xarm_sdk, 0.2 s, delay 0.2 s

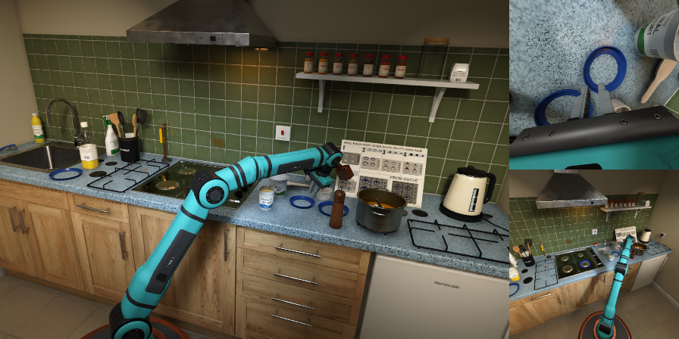R 859 -328 86, 12 33 -94, 32 88 35, 16. Base. Camera -440 -897 720, 77 53 -36, 58 -81 3
arm.set_servo_cartesian([858.6, -328.4, 86.4, 159.4, 0.0, 160.3])
arm.set_gripper_position(125)
base.move(0.0, 0.0, 0.0)

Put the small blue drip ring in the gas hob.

arm.set_servo_cartesian([858.5, -329.8, 76.1, 159.4, 0.0, 160.3])
